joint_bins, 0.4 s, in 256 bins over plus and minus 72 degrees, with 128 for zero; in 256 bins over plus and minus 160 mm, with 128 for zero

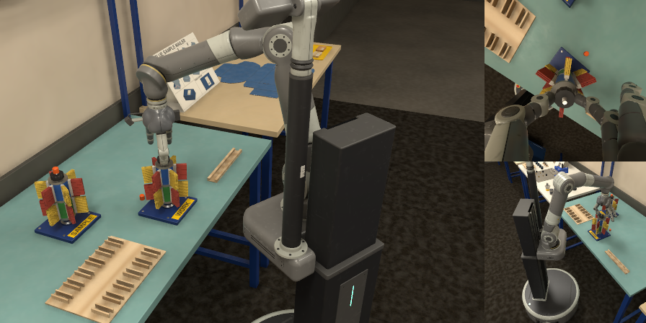R joints 4 11 44 105 -31 79 42, 446 272 211, 1 0 -100, 93 -36 1, 33, tips 0 -30 175, 30 108 171, 0 26 177, -30 100 175. Torso joints 690. Base. Camera -800 831 986, 70 -49 -51, -58 -82 -1

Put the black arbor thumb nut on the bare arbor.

119 126 118 129 131 127 202 31 128 128 128 128 128 128 128 128 128 128 128 128 128 128 128 128
